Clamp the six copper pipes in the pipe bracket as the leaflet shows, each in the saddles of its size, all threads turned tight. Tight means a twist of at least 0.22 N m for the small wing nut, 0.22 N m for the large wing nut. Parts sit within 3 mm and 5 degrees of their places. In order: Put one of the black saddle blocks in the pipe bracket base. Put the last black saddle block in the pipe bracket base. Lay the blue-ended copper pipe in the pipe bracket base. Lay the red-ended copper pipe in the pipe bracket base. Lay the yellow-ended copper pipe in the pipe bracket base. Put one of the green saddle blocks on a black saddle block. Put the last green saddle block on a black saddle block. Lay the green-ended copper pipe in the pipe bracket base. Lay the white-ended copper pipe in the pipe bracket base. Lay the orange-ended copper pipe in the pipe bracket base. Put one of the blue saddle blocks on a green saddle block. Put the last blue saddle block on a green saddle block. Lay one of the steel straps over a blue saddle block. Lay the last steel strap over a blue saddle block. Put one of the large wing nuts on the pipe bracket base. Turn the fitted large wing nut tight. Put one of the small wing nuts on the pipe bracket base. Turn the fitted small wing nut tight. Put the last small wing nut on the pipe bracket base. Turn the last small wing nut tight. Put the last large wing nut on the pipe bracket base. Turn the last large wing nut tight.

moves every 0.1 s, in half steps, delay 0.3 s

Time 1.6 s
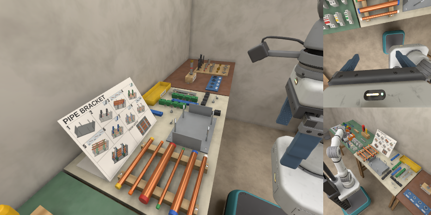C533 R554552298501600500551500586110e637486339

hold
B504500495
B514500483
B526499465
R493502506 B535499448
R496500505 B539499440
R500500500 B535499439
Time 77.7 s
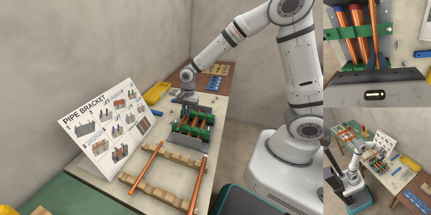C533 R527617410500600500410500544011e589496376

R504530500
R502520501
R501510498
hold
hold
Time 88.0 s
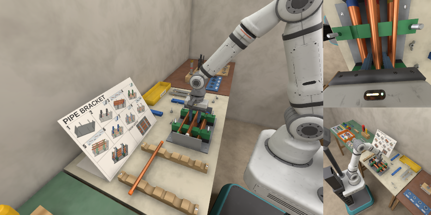C533 R538622404500600500410500544030e593494374

R421490429
R419500424
R419500424
R419500424
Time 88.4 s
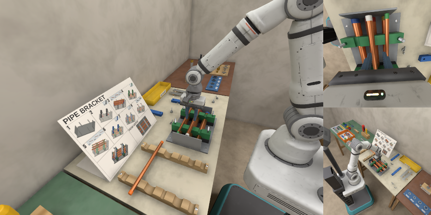C533 R530614397500600500410500544030e593493369

R418500425
R419500424
R417500423
R419498424
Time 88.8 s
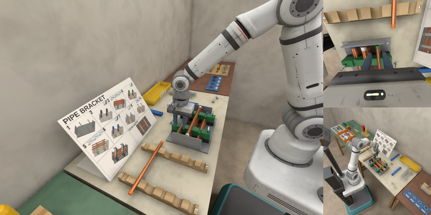C533 R514614382500600500410500544030e584496365

R420502426
R426512433
R437526442
R458532461
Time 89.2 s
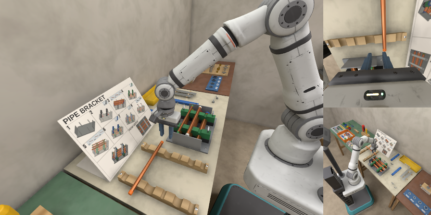C533 R497614367501600500410500544030e573502360

R479528478
R492516493
hold
hold
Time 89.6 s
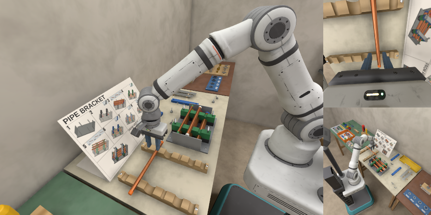C533 R485619355501600500410500544030e563509355

hold
hold
hold
R495508487
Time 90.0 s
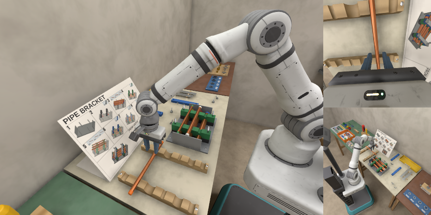C533 R484621354500600500410500544030e562510354

R489518474
R484528461
R481532457
R486536466
R491536481
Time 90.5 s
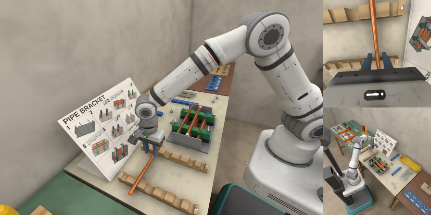C533 R482623351500600500410500544030e560512353

R499530493
R501520498
R500510500
hold
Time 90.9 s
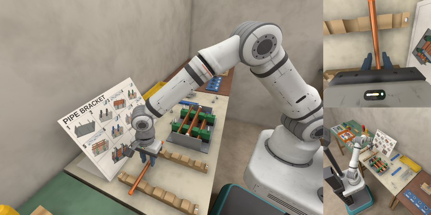C533 R480630345500600500410500544030e556516350

hold
R502498501499500502470
hold
R500500500500500500500
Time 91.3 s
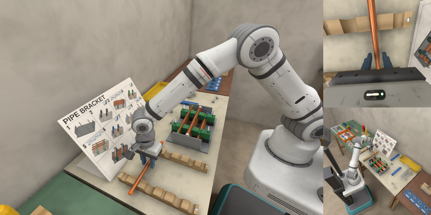C533 R480632345500600500410500544030e554517350

hold
hold
hold
hold
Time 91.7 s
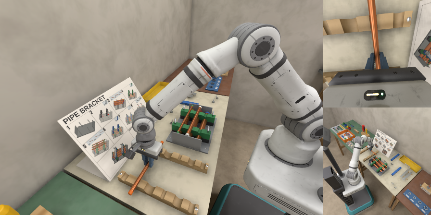C533 R480632345500600500410500544015e555517350

hold
R500482500
R500458500
R500426500
R506408502
R522410515
R545428533
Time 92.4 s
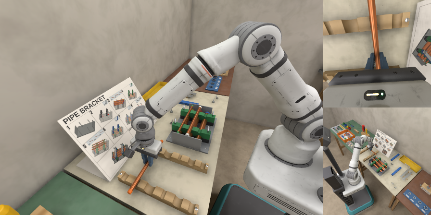C533 R480629345500600500410500544014e556516350

R569458554
R581482566
R590498571
R590500571
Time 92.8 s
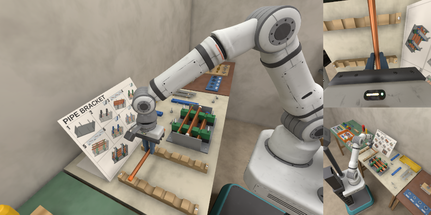C533 R484612348500600500410500544014e565507352

R590500571
R590500571
R592500572
R592500572
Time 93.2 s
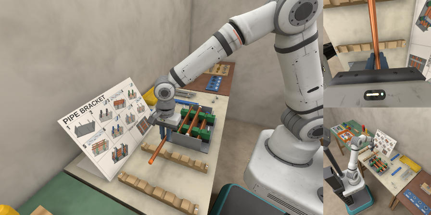C533 R498610360500600500410500544014e578499357

R590498571
R590498571
R590500571
R590502571
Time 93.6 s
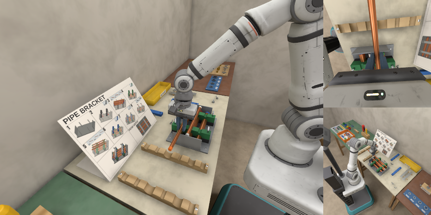C533 R519610376500600499410500544014e591493362

R581510566
R572518557
R551526540
R529526525
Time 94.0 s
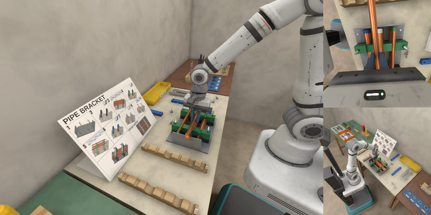C533 R537610390499600499410500544014e602490365

R511520511
R505512504
hold
hold
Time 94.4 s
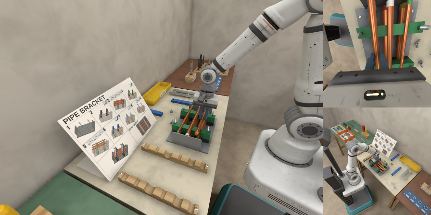C533 R548615399500600500410500544014e605489367

hold
R500514500
R503528499
R503532499
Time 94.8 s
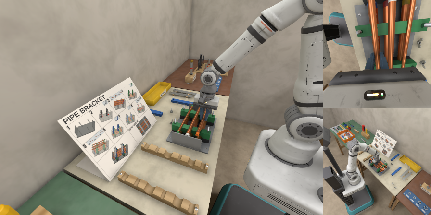C533 R548616399500600500410500544014e604490368

R502522501
hold
R500504500
hold
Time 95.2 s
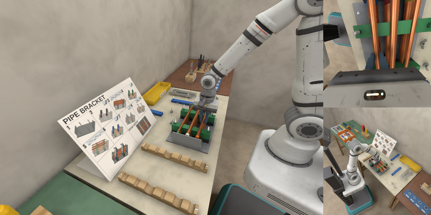C533 R548621399500600500410500544014e601491369

hold
R500498500
R500500500500500500513
hold
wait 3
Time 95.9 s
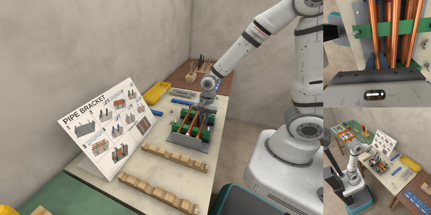C533 R549622399500600500410500544014e600491370

hold
hold
R500498500
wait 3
R500478500
